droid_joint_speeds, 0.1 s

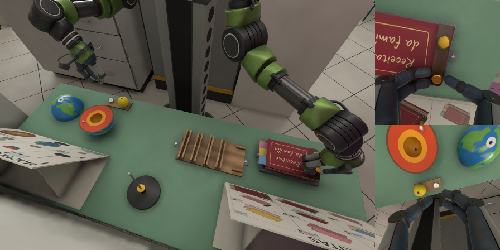R joints -2 -15 124 41 -103 103, 354 -141 146, 0 0 -100, 0 -100 0, 17, tips 0 -18 145, 12 16 146, -12 16 146. L joints 59 14 75 -30 -63 -127, 308 689 49, 0 -1 -100, -24 97 -1, 23, tips 0 21 130, 12 -20 131, -12 -19 131. Torso joints 789. Base. Camera 684 419 653, -49 -26 -83, -45 89 -1

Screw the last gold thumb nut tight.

[0.00, 0.00, 0.00, 0.00, 0.00, 0.00, 0.86, 0.000, 0.000, 0.000, 0.000, 0.000, 0.000, 0.000, 0.000, 0.000, -0.07, 0.39, -0.57, -0.25, -1.12, 1.74, 0.80, 0.000, 0.000, 0.000, 0.000, 0.000, 0.000, 0.000, 0.000, 0.000, 0.000, 0.000, 0.000, 0.00]
